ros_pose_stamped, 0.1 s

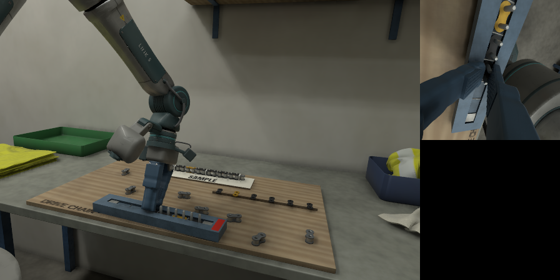R 335 -272 48, -34 7 -94, -92 18 35, 10. Base. Camera -247 -481 345, 97 13 -22, 14 -99 5
pose: {position: {x: 0.3346, y: -0.2721, z: 0.0480}, orientation: {x: 0.623, y: -0.762, z: -0.140, w: 0.110}}
gripper: {position: 0.0095}
base: {forward: 0.0000, left: 0.0000, turn_left: 0.000}

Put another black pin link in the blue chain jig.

pose: {position: {x: 0.3351, y: -0.2721, z: 0.0477}, orientation: {x: 0.623, y: -0.762, z: -0.139, w: 0.110}}
gripper: {position: 0.0194}
